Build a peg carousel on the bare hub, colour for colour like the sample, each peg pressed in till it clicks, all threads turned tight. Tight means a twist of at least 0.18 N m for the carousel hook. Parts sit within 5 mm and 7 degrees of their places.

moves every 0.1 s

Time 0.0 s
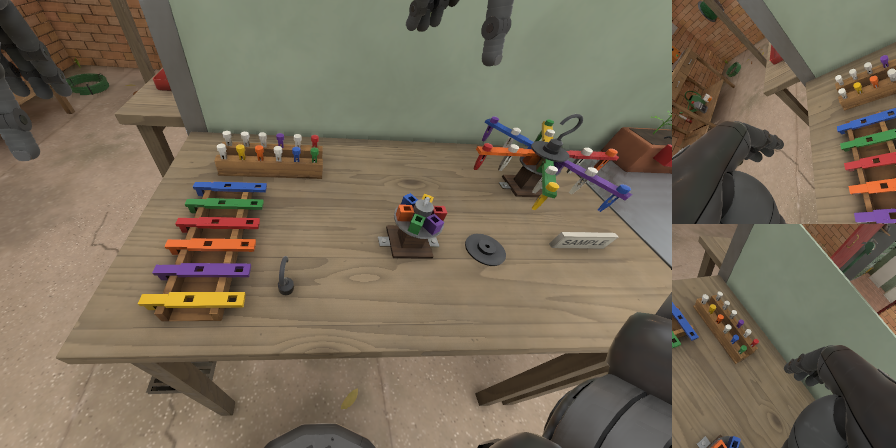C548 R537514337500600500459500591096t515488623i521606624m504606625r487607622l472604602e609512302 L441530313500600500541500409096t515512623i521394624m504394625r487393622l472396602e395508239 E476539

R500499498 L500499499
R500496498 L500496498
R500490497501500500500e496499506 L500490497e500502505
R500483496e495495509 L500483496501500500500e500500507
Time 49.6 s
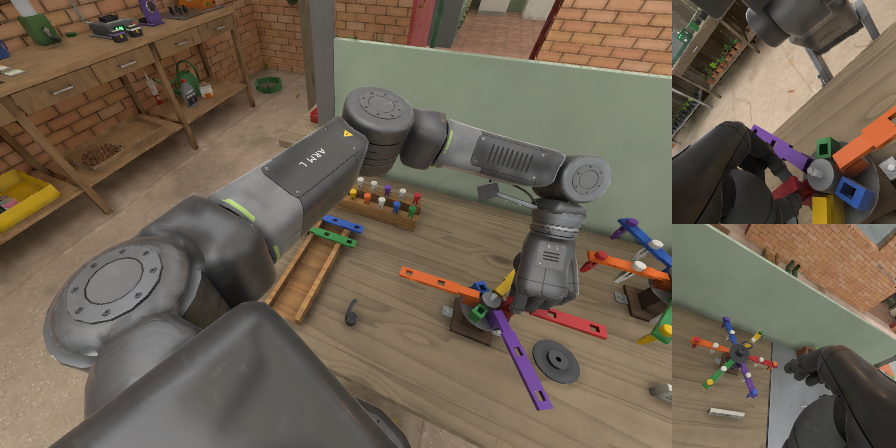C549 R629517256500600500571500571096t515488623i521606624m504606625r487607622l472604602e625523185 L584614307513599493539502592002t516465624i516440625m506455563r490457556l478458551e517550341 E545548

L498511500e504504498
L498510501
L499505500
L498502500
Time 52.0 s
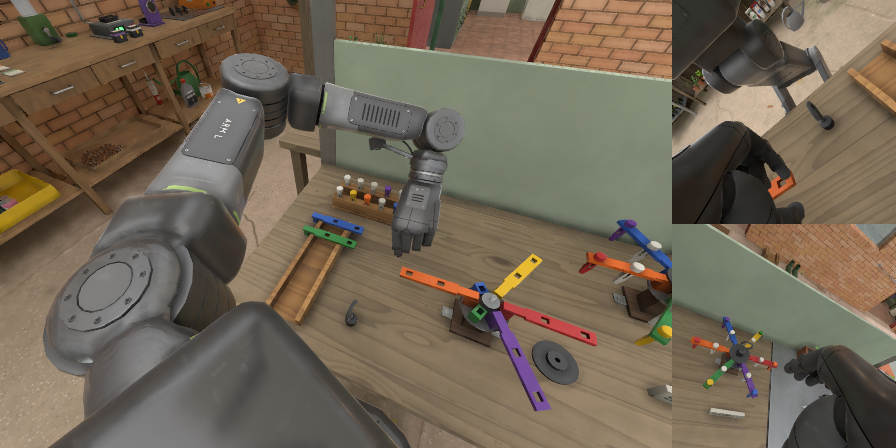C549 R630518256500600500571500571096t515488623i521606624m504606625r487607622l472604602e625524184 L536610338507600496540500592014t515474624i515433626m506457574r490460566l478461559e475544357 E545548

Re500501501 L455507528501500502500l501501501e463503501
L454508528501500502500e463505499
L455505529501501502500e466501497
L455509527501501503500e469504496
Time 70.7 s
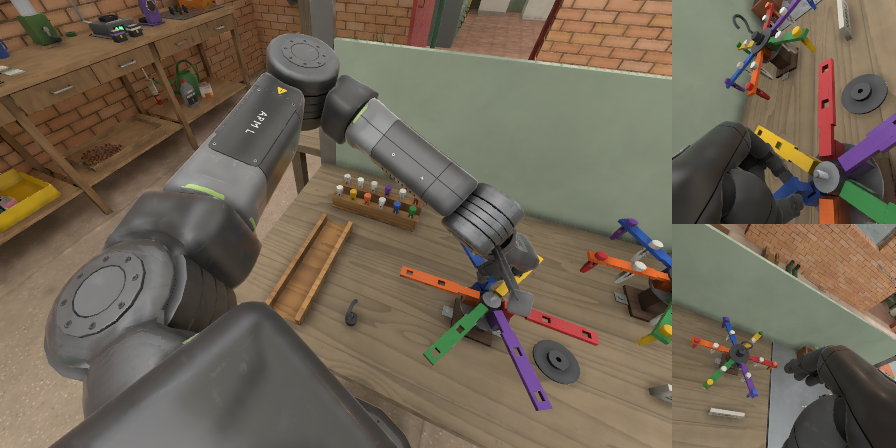C549 R630517256500600500571500571096t515488623i521606624m504606625r487607622l472604602e625524184 L576611318498598518401500488003t517466624i517441625m507455563r489457556l478458551e493537353 E545548

L499506499
L499509500
L498510500e502503500
L498511500
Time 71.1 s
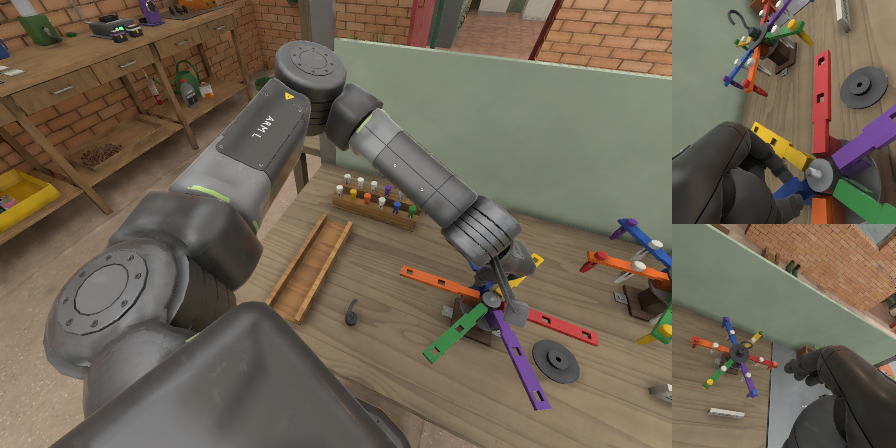C549 R630517256500600500571500571096t515488623i521606624m504606625r487607622l472604602e625524184 L576615318498598520401501487003t517466624i517441625m507455563r489457556l478458551e495539352 E545548

L499510500
L499507499
hold
hold
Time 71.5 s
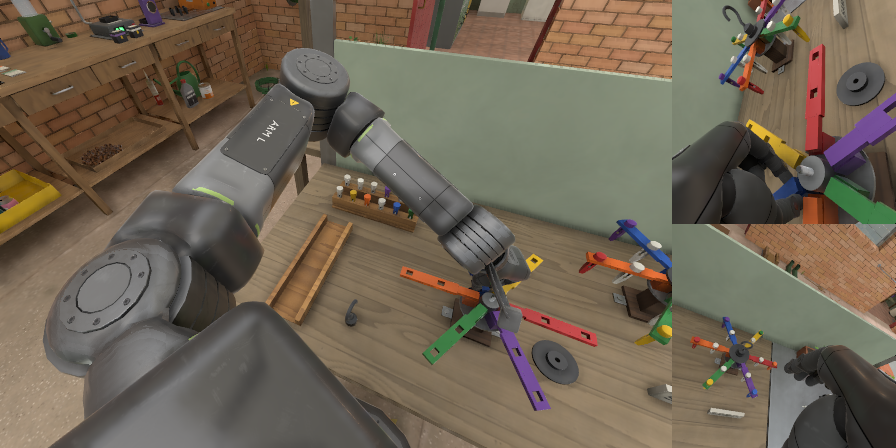C549 R630518256500600500571500571096t515488623i521606624m504606625r487607622l472604602e625524184 L576618318498598520401501487003t517466624i517441625m507455563r489457556l478458551e496541352 E545548

L499500500t501491497i501509497
L499499500t500501500i500501500
Li500499500
L498498500t500501500i500498500
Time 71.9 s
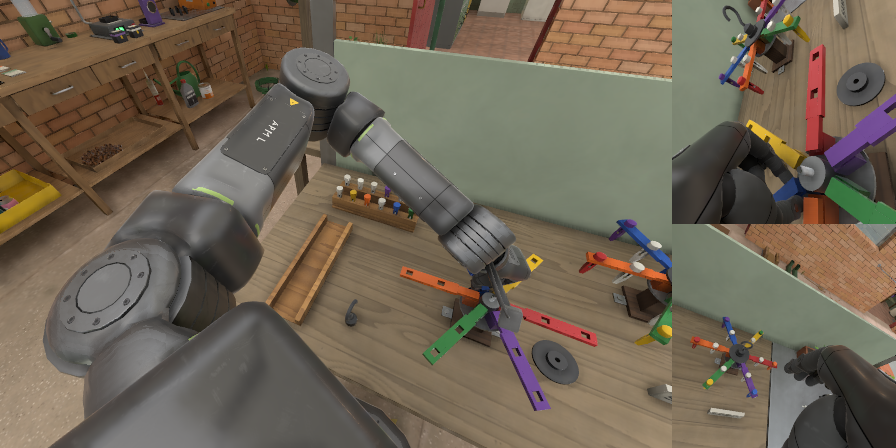C549 R630518256500600500571500571096t515488623i521606624m504606625r487607622l472604602e625524184 L576618318498598520401501487006t517468624i517440626m507455563r489457556l478458551e495541352 E545548

L498492500t500501500i500498500
L499484500t500502500i500498500
L499473500t499505500i499495500m500501504r500502504l501502503
L499464500m500502507l500501503
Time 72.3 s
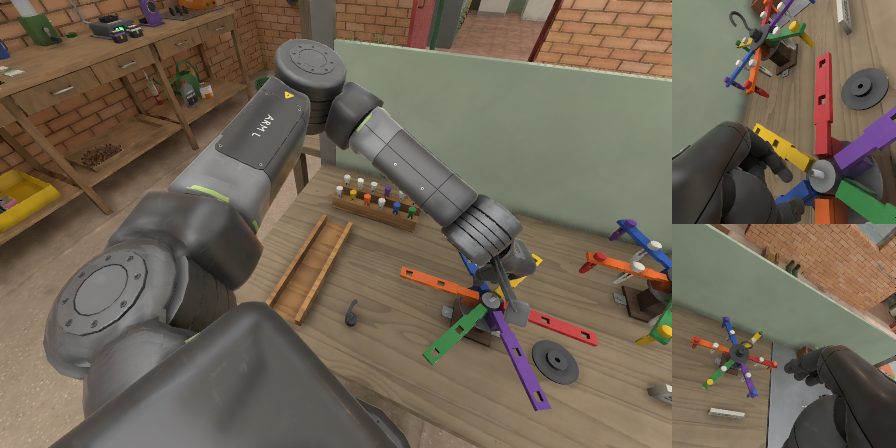C549 R630518256500600500571500571096t515488623i521606624m504606625r487607622l472604602e625524184 L576612318498598520401501487010t516471624i517437625m507456564r490457557l478458551e494537352 E545548

L498461500t499503500m500502507r500502507l501503504e491474498
L498460500i499498500m499500506r500500504l501501505e492473496
L499460499i499499500r500500504e493475495
L499462499t499500500m500500502l500500503e492478496
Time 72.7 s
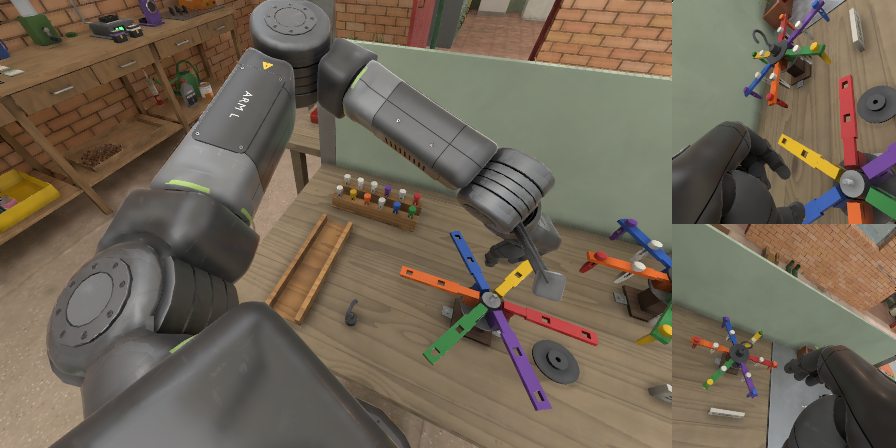C549 R630517256500600500571500571096t515488623i521606624m504606625r487607622l472604602e625524184 L576594318498598520401501487014t516474624i515432626m506457572r490459563l479461557e491526351 E545548

L498470500m500499502r500500502e494484496
L499479500l500500501e495489498
L499490500r500501501l501500501
Lr500501501
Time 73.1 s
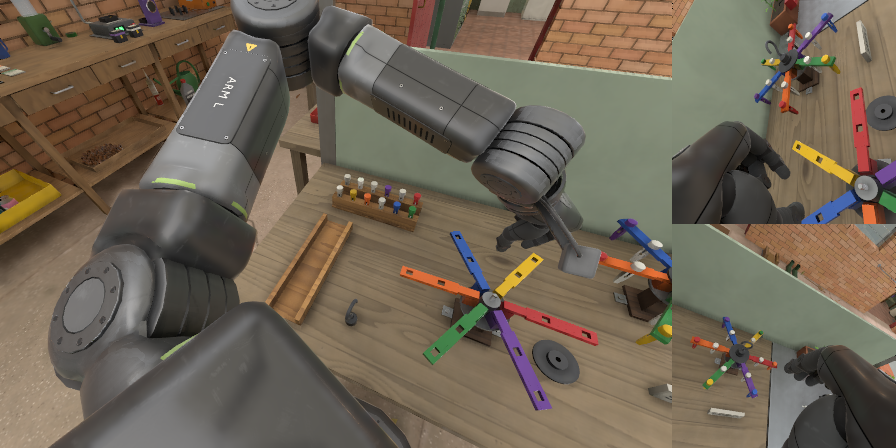C549 R630517256500600500571500571096t515488623i521606624m504606625r487607622l472604602e625524185 L576585318498598520401501487014t515474624i515432626m506456574r490459565l478461559e489521350 E545548

hold
hold
B501497500
B504489500
L500499500 B508477501
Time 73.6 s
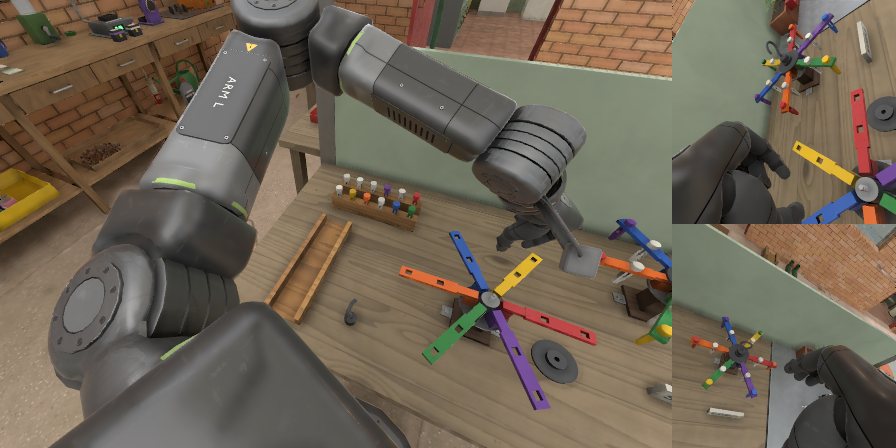C549 R630517256500600500571500571096t515488623i521606624m504606625r487607622l472604602e626524184 L577585318499598520401501487014t515474624i515432626m506456574r490460566l479461559e490521349 E545548

B512465501
B515456501
B517449501
B518446501
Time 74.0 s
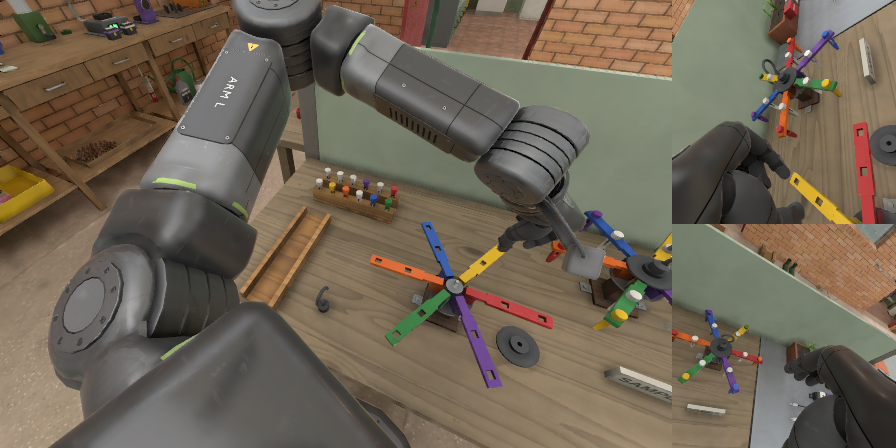C549 R630517255500600500571500571096t515488623i521606624m504606625r487607622l472604602e625524184 L577585318498598520401501487014t515474624i515432626m506456574r490460566l479461559e490521349 E545548

B518446501
B518448502
B516454502
B513461501
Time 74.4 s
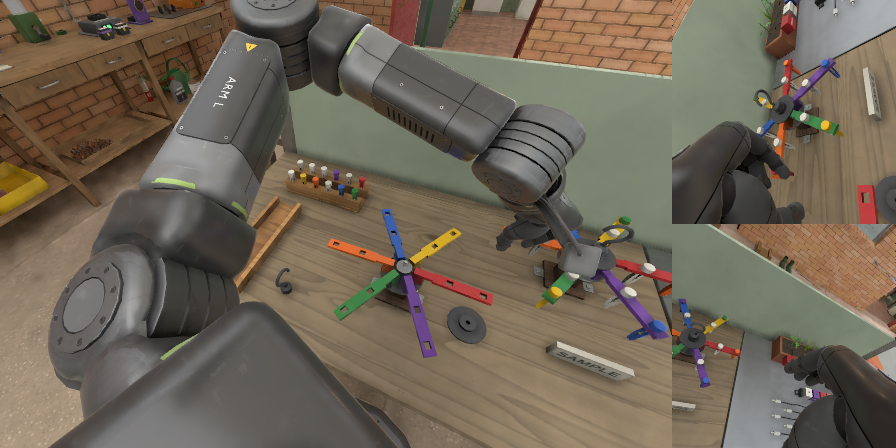C549 R630517256500600500571500571096t515488623i521606624m504606625r487607622l472604602e624524185 L576585318498598520401500487014t515474624i515432626m506456574r490460566l479461559e488521350 E545548

B509471500
B506483500
hold
hold
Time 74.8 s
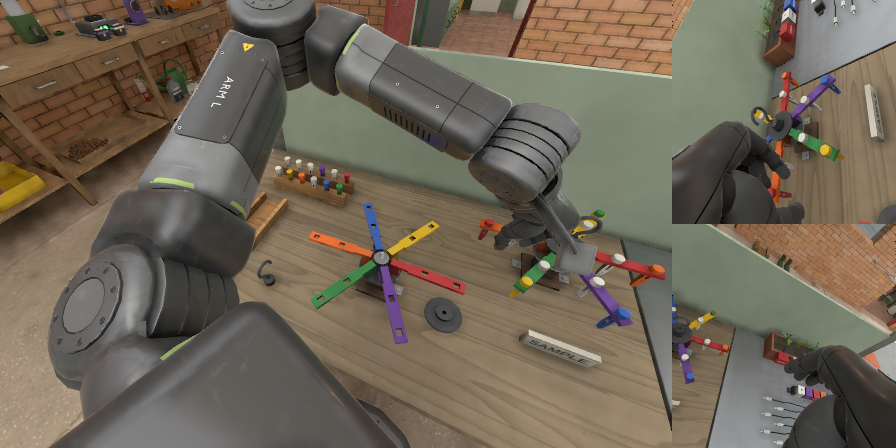C549 R629517257500600500571500571096t515488623i521606624m504606625r487607622l472604602e623523186 L575585319498598520401501487014t515474624i515432626m506456574r490460566l479461559e486521351 E545548

hold
hold
hold
L502499497
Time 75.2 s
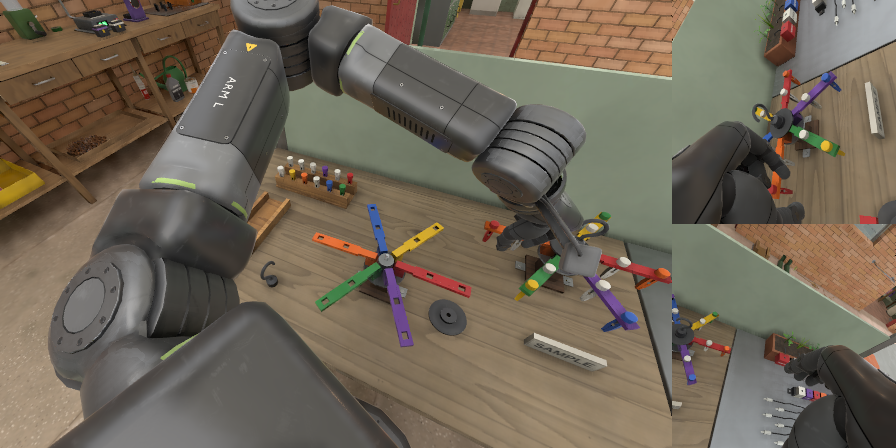C549 R630517256500600500571500571096t515488623i521606624m504606625r487607622l472604602e625524184 L577585318498598520401501487014t515474624i515432626m506456574r490460566l479461559e489521349 E545548

hold
hold
hold
hold
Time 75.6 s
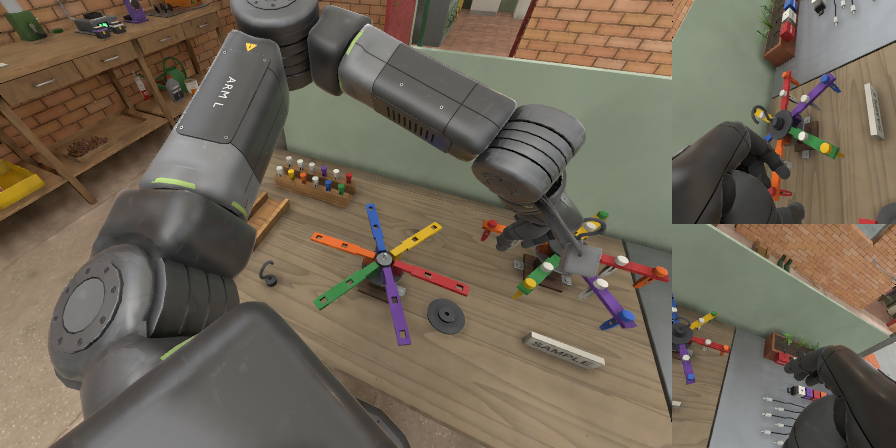C549 R630517256500600500571500571096t515488623i521606624m504606625r487607622l472604602e625524185 L576585318498598520401501487014t515474624i515432626m506456574r490460566l479461559e489521350 E545548

Lt500506501i499493501
Lt500518502i499479502
Lt500530500i500469499
Lt500531498i501472497
